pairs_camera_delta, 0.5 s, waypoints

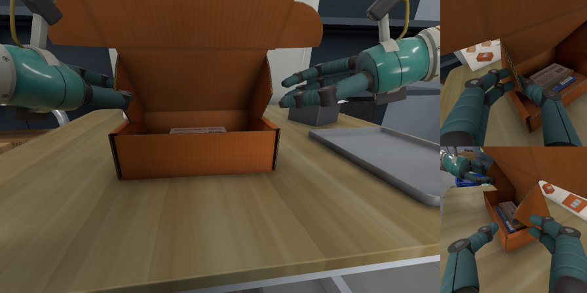R 111 -81 310, -87 17 47, 34 -49 80, 51, tips 0 -34 145, 12 34 146, -12 34 147. L -159 -82 318, 28 -12 95, 90 38 -21, 1, tips 0 9 145, 12 -14 148, -12 -5 145. Base. Head -6 22. Camera 176, 0 -93 -37

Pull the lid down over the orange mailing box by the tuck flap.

R: position x=+52 y=-4 z=+1 rotation rx=+9.6 ry=-13.6 rz=-21.6 grip=-1 thumb thumb_x=+0 thumb_y=+0 thumb_z=+0 index index_x=+0 index_y=-1 index_z=+0 middle middle_x=+0 middle_y=+0 middle_z=+0 | L: position x=+0 y=+3 z=+2 rotation rx=-0.5 ry=+0.1 rz=+0.6 grip=-1 thumb thumb_x=+0 thumb_y=-12 thumb_z=-6 index index_x=+0 index_y=+16 index_z=-6 middle middle_x=+0 middle_y=+7 middle_z=-3 | base forward=+0 left=+0 turn_left=+0.0
